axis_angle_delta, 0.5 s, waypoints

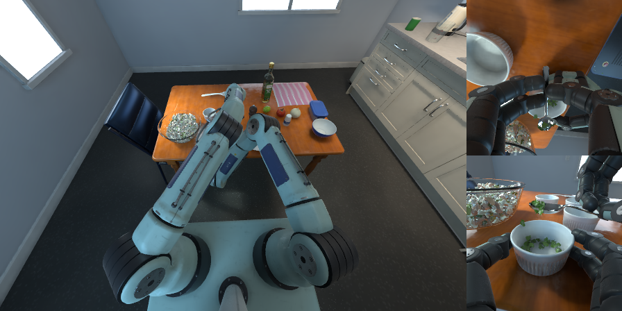R 677 91 782, 97 14 -21, 14 -99 0, 85, tips 0 -57 176, 15 52 178, -15 49 178. L 707 17 828, -6 22 -97, -96 -27 -1, 0, tips 0 13 159, 15 -8 160, -15 -9 160. Camera 42 -3 1575, 56 -3 -82, -5 -100 0

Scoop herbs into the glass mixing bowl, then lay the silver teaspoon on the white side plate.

right position: 0.0 0.0 0.0; rotation: 0.29 0.96 -0.04 0.1; gripper: 7.0; thumb: 0.0 1.0 0.0; index: 0.0 -0.7 0.0; middle: 0.0 -0.7 -0.1
left position: 0.6 3.1 3.4; rotation: -1.00 0.07 -0.06 0.5; thumb: 0.0 -0.3 -0.2; index: 0.0 0.3 -0.2; middle: 0.0 0.2 -0.1
